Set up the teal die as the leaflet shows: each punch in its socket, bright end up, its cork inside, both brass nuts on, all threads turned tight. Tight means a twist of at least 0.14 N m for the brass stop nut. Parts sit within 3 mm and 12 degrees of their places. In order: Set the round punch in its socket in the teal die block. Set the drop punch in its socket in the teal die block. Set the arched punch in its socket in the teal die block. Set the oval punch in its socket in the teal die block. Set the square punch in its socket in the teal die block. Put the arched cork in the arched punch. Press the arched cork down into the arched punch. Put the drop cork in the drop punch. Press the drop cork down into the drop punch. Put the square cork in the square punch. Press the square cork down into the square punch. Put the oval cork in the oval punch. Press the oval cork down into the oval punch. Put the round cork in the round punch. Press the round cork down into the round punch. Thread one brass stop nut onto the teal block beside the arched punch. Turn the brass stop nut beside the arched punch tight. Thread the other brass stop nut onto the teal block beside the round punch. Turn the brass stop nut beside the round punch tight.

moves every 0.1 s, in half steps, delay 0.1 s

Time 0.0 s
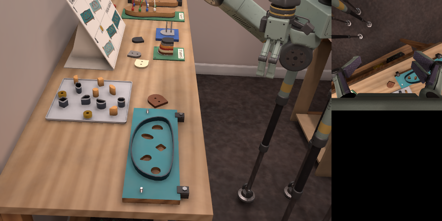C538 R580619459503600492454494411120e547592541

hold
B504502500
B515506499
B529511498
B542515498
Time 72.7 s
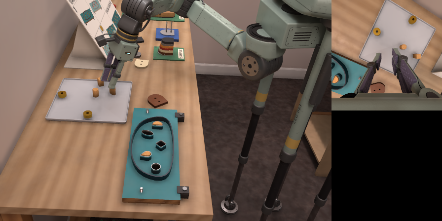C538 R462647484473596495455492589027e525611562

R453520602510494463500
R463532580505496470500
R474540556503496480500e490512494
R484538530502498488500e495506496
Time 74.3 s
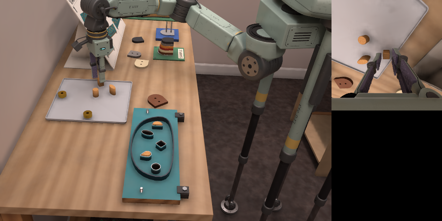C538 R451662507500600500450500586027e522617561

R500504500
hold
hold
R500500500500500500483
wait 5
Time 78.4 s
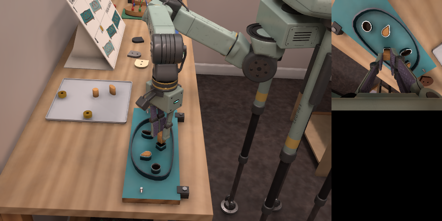C538 R506653425501600499430501571017e503604515

R499500502
hold
R500500500
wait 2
R500502500
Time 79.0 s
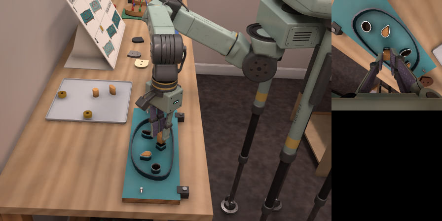C538 R506653425501600499430501571017e503604515

R500506500
R500510500
R499510502
R499510502
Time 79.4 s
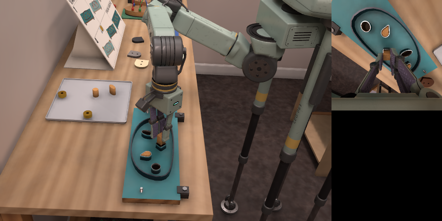C538 R506655425501600499430501571017e503604516

R500510500
R500512500
R500512500
R500512500
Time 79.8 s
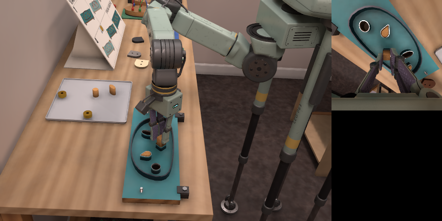C538 R506657425501600499430501571017e503605516

R500512500
R500514500
R500516500
R500518500
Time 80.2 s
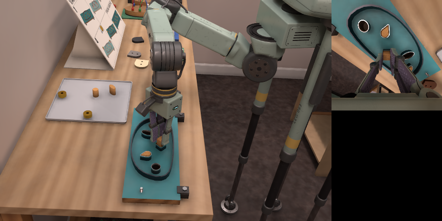C538 R506658425500600499430501571017e503605516

R500518500
R500514500
R499510502
hold
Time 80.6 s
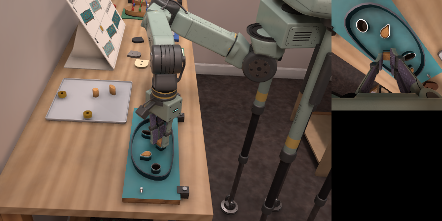C538 R506660425500600499430501571017e502606516

hold
hold
R500500500500500500500
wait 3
R500500500500500500510
R500500500500500500507
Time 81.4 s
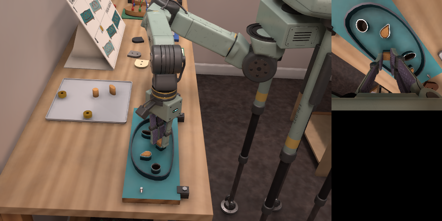C538 R506660425500600499430501571018e502606516

hold
hold
R500496500
R500484500
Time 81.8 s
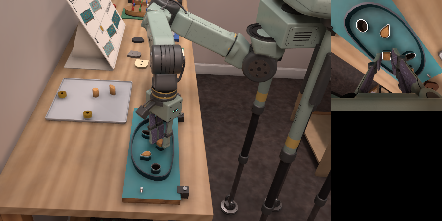C538 R506660425500600499430501571024e503606516

R497478501
R493482506
R489492513
R485502516502500501500
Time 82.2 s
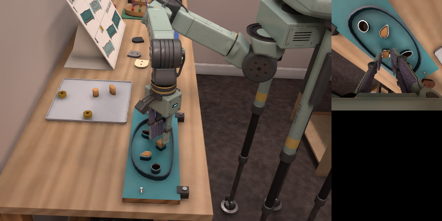C538 R504656427500600499430501571024e503605517

R486508514
R493514508
R497518503
R500518500
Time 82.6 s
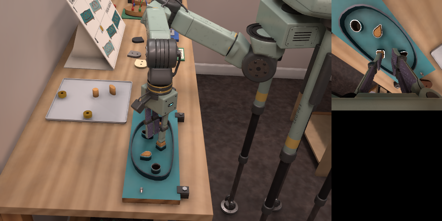C538 R503658428500600499430501571024e503606519

R500524500
R500526500
R500524500
hold
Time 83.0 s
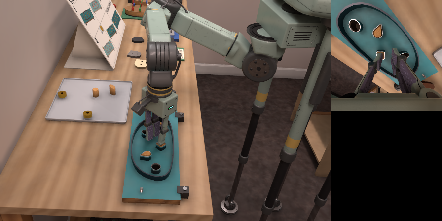C538 R503660428500600498430501571024e503607519

hold
R496522505
hold
R496518505
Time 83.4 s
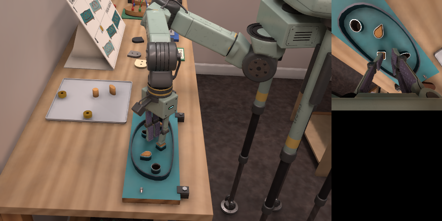C538 R503660428501600498430502571024e503607519

R497512503
R496498505
R494478510504494501500
R486460525502484501500
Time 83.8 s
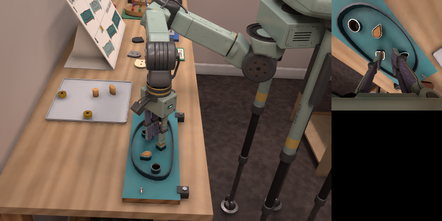C538 R502659429501600499429501570024e503606520

R471450549502468501500
R455460573500452500500
R439478599500436500500
R430490617500424500500e528522590
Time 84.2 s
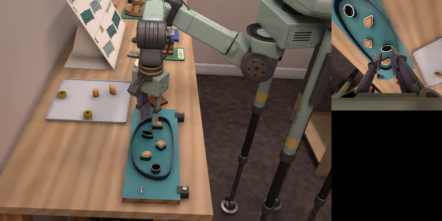C538 R493650444501600499410501543024e506609532

R425498623502418501500e538512592
R427500624502418501500e543502583
R426502626502418501500e549492574
R425502623502418501500e544500564
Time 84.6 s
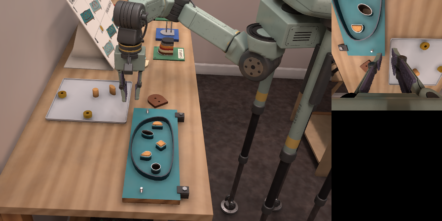C538 R478650471501600500401501484024e515610550

R431506613500422500500e538502551
R439514599500432500500e532502540
R454524575501450503500e520508527
R471532549501466503500e508520518
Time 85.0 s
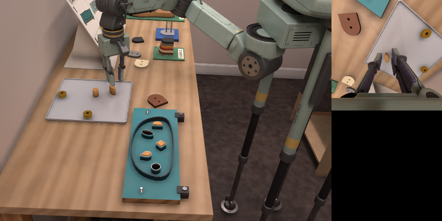C538 R465653492501600500419500441024e522611559

R485532522502482501500e502522511
R496524505
R501514498
hold
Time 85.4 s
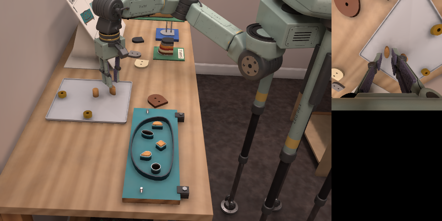C538 R463658495501600500424501434024e522614560

R500502500
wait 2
R500508500
R500514500500502500500
R500520500
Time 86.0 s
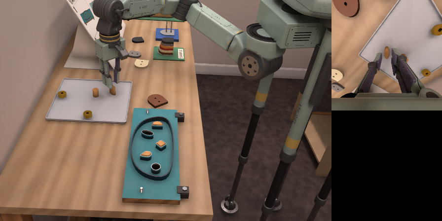C538 R463659495500600500424501435024e522615561

R500520500
R500516500
R500508500
R500504500
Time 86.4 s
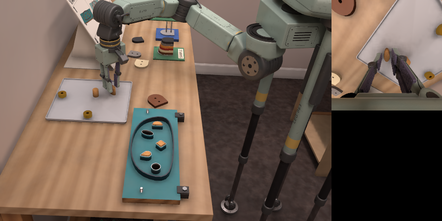C538 R463663495501600500424501435024e522617561

hold
hold
hold
R500500500499500502484
hold
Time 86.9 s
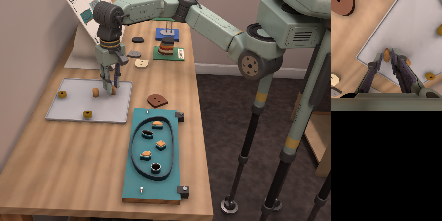C538 R463663495500600500424501435024e522617561

hold
hold
hold
hold
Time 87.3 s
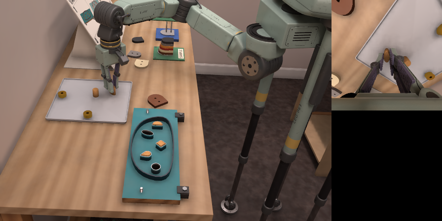C538 R463663495500600500424500435014e522617562

R500494500
R500486500
R501474498
R501458498
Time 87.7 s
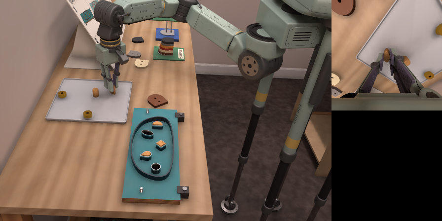C538 R463661495500600500424500435014e522616561

R505450491501498498500
R513446477501494498500
R527458452500488500500
R540476428500482500500
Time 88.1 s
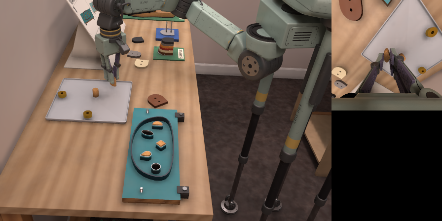C538 R465652492500600500425500434014e522611559

R552490409500478500500
R559496396500474500500
R561498391500472500500
R562500389498472499500
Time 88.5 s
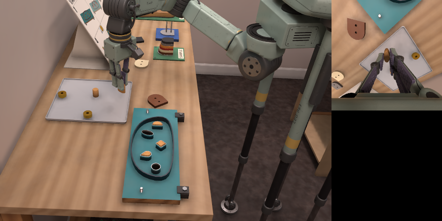C538 R477648471500600501438500421014e515607548

R561502391498472499500
R560502392498472499500
R557504402498474499500
R547506415498480499500
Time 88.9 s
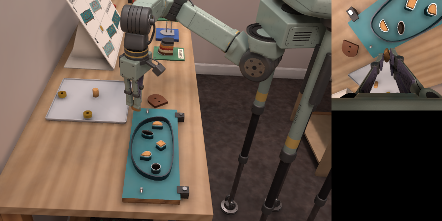C538 R489649448500600501456500410014e507606532

R534512440498486499500
R521518463500490500500
R508518484
R502516494
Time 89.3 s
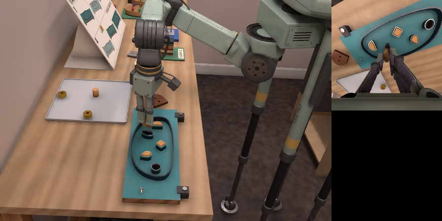C538 R496651437500600501465500406014e505606525

R500510500
R499506502
hold
hold
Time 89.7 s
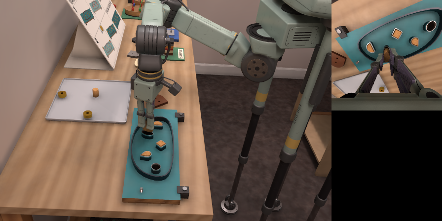C538 R496653436500600500465500406014e504607525

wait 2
R500502500
R500506500
R500510500
R500510500
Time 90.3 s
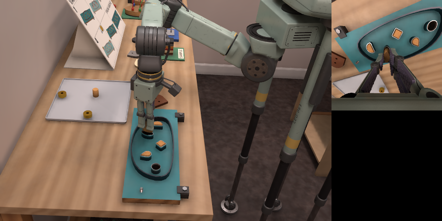C538 R496654436500600500465500406014e504607525

R498510499500502500500
R498510499
R500510500
R500510500
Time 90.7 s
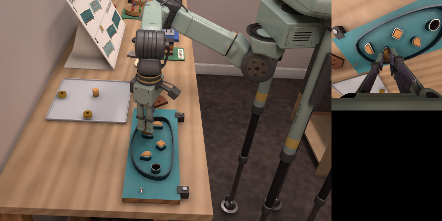C538 R496656436500600500464500407014e504608525

R499512502
R499514502
R500514500
R500516500
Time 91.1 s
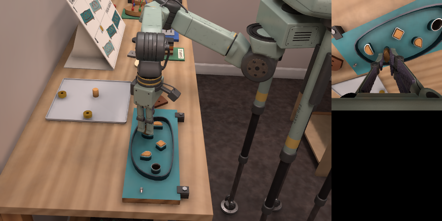C538 R496658436499600500464500407014e504609525

R500518500
R500518500
R500516500
hold
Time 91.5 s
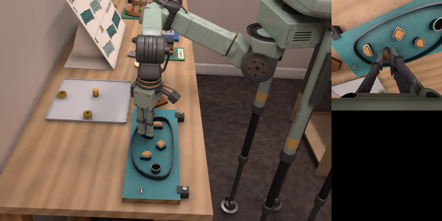C538 R496660436499600500464500407014e504610526

hold
hold
R500500500
hold
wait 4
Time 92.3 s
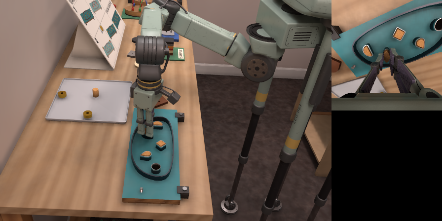C538 R496660436500600500464500407014e503610526

hold
hold
R500500500500500500510
R500500500500500500508
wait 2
R500496500
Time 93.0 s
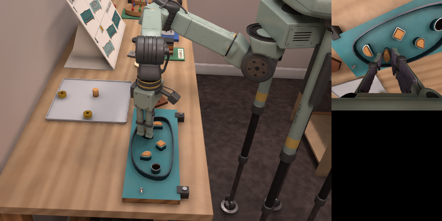C538 R496660436500600500464500407022e503610526

R500486500
R501478498
R498480493
R495490485
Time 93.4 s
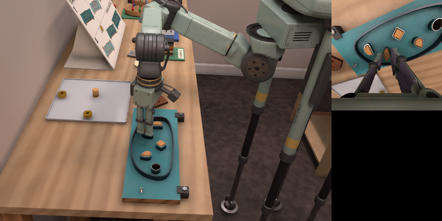C538 R496657436500600500464500407022e504608525

R492500482
R494506483
R497512490498500499500
R500518496
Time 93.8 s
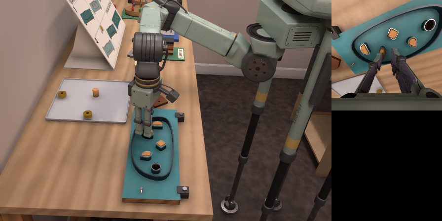C538 R495657433500600501464500407022e503608522

R500520500
R500524500
R498528499
R498526499
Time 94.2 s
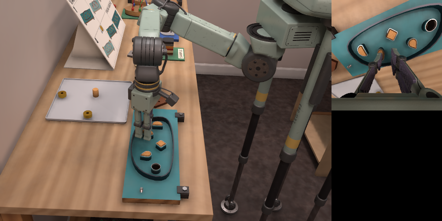C538 R495660433500600500464500407022e502610522

R498524499
R498524499
hold
hold
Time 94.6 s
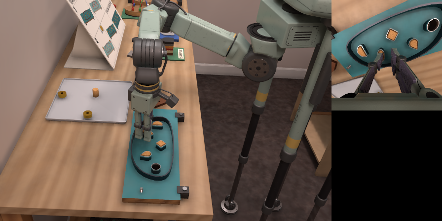C538 R495660433500600501464501407022e502610522

R499516497498500499505
R498506499
R495486502
R489466511
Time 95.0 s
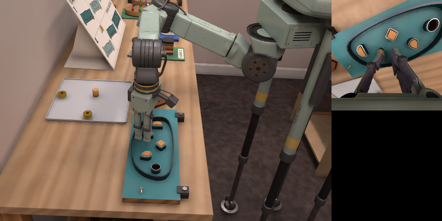C538 R494660433501600501464501407027e503610522

R475456531
R458460554
R438474579
R424488597
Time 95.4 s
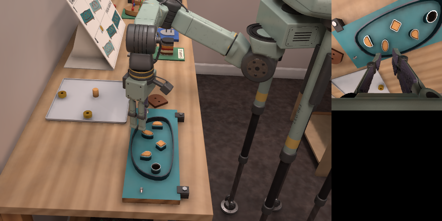C538 R488652441500600500464500407028e506608530

R417496605
R413500610
R414502608
R413502610e528494545
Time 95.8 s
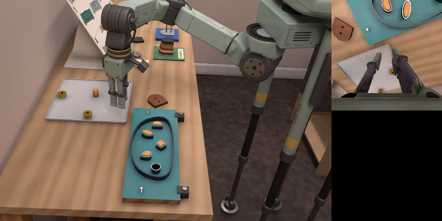C538 R470651464501600499464500407028e510612543

R421504600e528480534
R426506594
R442518572
R459528551
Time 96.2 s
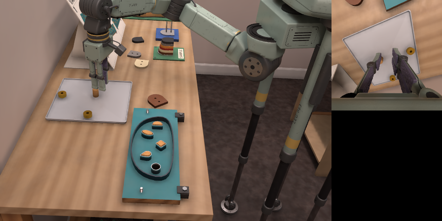C538 R454652485501600499464500407028e514611549

R478528524
R493524508
R500516500
R501508498
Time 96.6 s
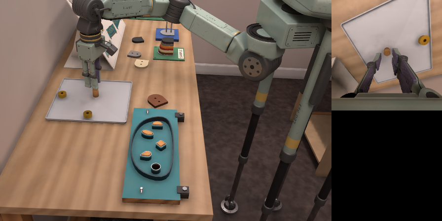C538 R450657490501600500464500407028e514614550

hold
hold
R500500500
hold
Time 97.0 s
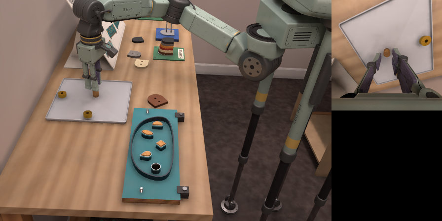C538 R450658489500600500464500407028e514614550

R500502500
R501508498
R501516498
R500520500
R500520500
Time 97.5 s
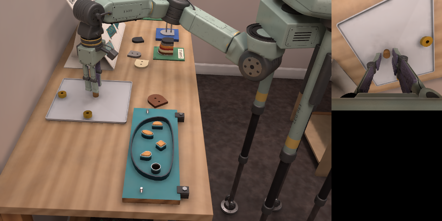C538 R450661489500600500464500407028e514615551

R500514500
R500510500
hold
hold
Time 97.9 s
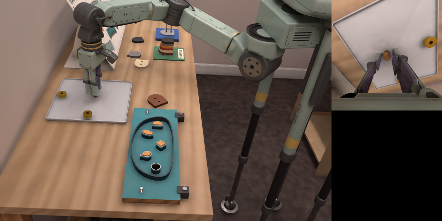C538 R450663489500600500464500407028e514616551

hold
R501500498500500500483
hold
R500500500
hold
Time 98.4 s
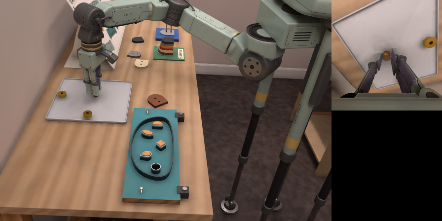C538 R450663489500600500464500407018e514616551

hold
hold
hold
R500500500500500500490
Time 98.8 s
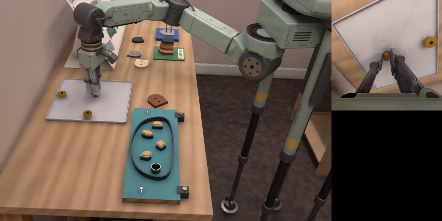C538 R450663489500600500464500407018e514616551

R500494500
R500486500
R501470498
R503450499501500503500
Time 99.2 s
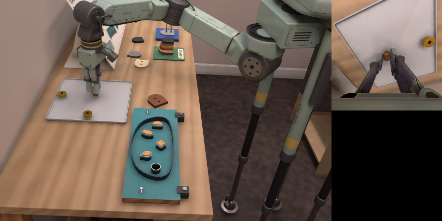C538 R450660489500600500464500407017e514615551

R507436488500500506500
R517434472498498512500
R531444448497494520500
R546458419495490530500
